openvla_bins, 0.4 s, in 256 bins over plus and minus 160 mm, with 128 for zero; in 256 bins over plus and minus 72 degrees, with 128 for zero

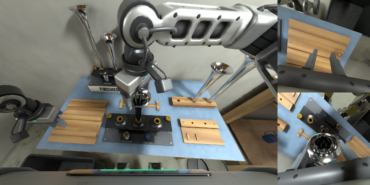R -2 17 316, 0 62 78, -66 59 -47, 79. L -364 146 421, 0 62 79, -100 2 -1, 36. Base. Head 0 52. Camera 519, 0 -62 -78

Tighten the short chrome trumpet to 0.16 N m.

128 128 128 128 183 197 177 128 128 128 128 128 128 83 128 128 128 128 128
